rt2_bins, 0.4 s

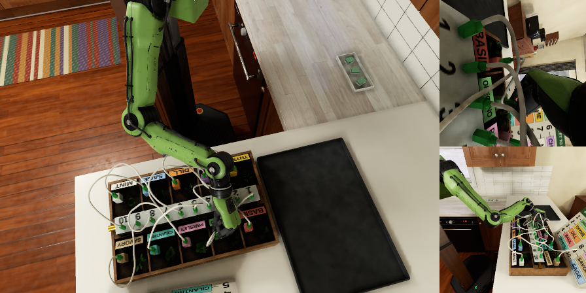R 476 -590 1039, -22 -60 -77, 94 -34 0, 0, tips 15 38 123, 16 59 125, 7 45 63, -10 43 56. Base. Camera 563 -703 1934, -21 38 -90, 90 44 -2

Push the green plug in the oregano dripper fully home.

0 128 128 131 127 129 128 255 128 128 128 128 128 128 128 128 128 128 128 128 128 128 128
